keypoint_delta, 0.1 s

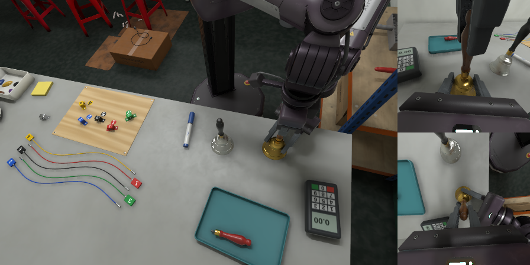R 148 477 257, 0 100 0, 34 0 94, 21. L 144 574 253, -63 45 -64, -71 0 70, 46. Camera 618, -13 87 47, 99 15 0

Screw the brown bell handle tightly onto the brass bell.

R500500499487500514512500487 L501502500504500496498500503
